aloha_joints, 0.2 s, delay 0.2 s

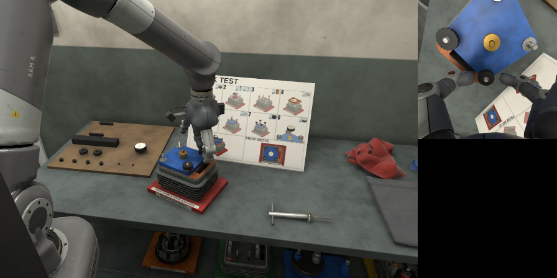R joints 17 26 -35 107 2 62 -86, 414 -371 125, 0 0 -100, 99 14 0, 42, tips 0 -33 158, 30 125 157, 0 31 160, -30 125 157. Torso joints 709. Base. Camera -328 -270 622, 85 -14 -52, -16 -99 0
[0.304, 0.450, -0.619, 1.869, 0.035, 1.078, -1.506, 0.27, 0.000, -0.033, 0.158, 0.030, 0.125, 0.157, 0.000, 0.031, 0.160, -0.030, 0.125, 0.157, 0.709, 0.000, 0.000, 0.000]

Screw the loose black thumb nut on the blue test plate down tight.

[0.308, 0.451, -0.619, 1.867, 0.036, 1.078, -1.510, 0.18, 0.000, -0.027, 0.158, 0.030, 0.124, 0.157, 0.000, 0.023, 0.160, -0.030, 0.125, 0.157, 0.709, 0.000, 0.000, 0.000]
